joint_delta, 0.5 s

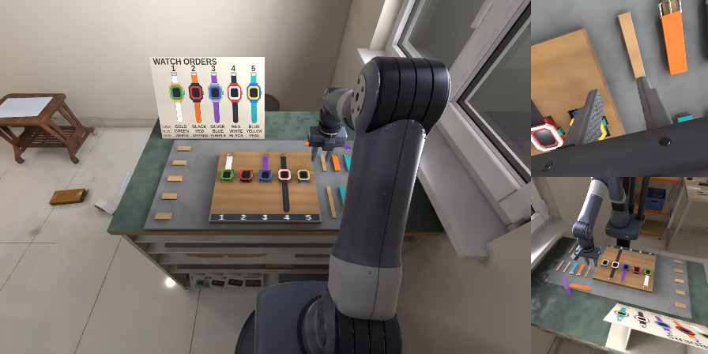R joints 5 44 76 1 61 -5, 567 -36 928, 0 1 -100, 0 -100 -1, 38. Torso joints 503. Base. Head 0 52. Camera 17 153 1522, 62 0 -79, 0 -100 0

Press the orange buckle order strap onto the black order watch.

R572522467494511431500 B500500500 E500500
